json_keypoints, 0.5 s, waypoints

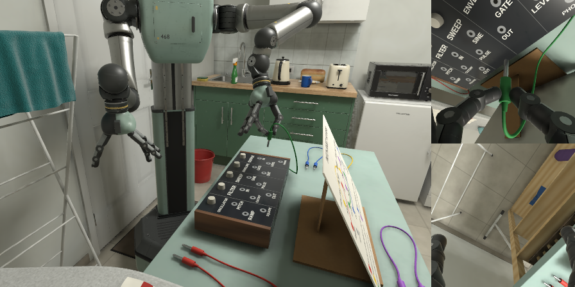R 571 -233 951, 0 -1 -100, 0 100 -1, 126, tips 0 -76 145, 23 103 129, 0 74 147, -23 103 129. L 588 226 1008, 51 -1 -86, 0 100 -1, 8, tips 0 16 145, 23 -90 139, 0 -9 146, -23 -90 140. Base. Camera 1321 -180 1281, -89 27 -36, 29 96 1
{"right": {"points": [570.9, -232.5, 1071.0, 570.4, -306.4, 951.6, 570.8, -160.3, 950.5], "thumb": [0.0, -75.5, 145.0], "index": [23.0, 102.6, 129.3], "middle": [0.0, 73.6, 146.7], "ring": [-23.0, 102.6, 129.3]}, "left": {"points": [527.1, 227.8, 1111.9, 588.0, 240.0, 1008.3, 587.9, 212.3, 1008.7], "thumb": [0.0, 16.0, 145.0], "index": [23.0, -90.4, 139.1], "middle": [0.0, -9.4, 145.9], "ring": [-23.0, -89.7, 139.6]}, "base": [0.0, 0.0, 0.000]}

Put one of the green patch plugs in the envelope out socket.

{"right": {"points": [570.8, -232.4, 1071.0, 570.4, -306.3, 951.6, 570.7, -160.2, 950.4], "thumb": [0.0, -75.3, 145.1], "index": [23.0, 102.0, 129.6], "ring": [-23.0, 102.0, 129.6]}, "left": {"points": [522.5, 221.7, 1036.4, 594.2, 222.8, 939.7, 591.4, 202.8, 939.5], "thumb": [0.0, 5.8, 140.9], "index": [23.0, -89.4, 140.1], "middle": [0.0, 4.7, 139.4], "ring": [-23.0, -89.7, 138.6]}}
